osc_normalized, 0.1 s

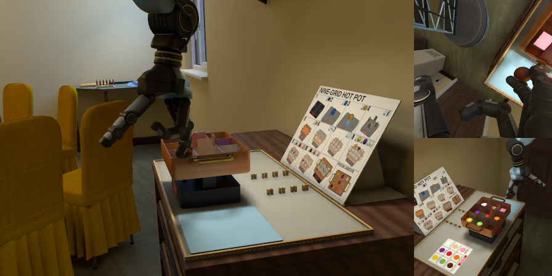R 513 -178 209, -22 -5 -97, 95 21 -23, 152, tips 0 -117 161, 30 105 172, 0 63 179, -30 -25 119. Camera 254 -1009 424, 40 89 -23, 90 -42 -4

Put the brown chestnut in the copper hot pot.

[0.037, 0.139, 0.032, 0.000, 0.000, 0.000, -1.00, 0.000, 0.000, 0.000, 0.000, 0.000, 0.000, 0.000, 0.000, 0.000, 0.000, 0.000, 0.000]
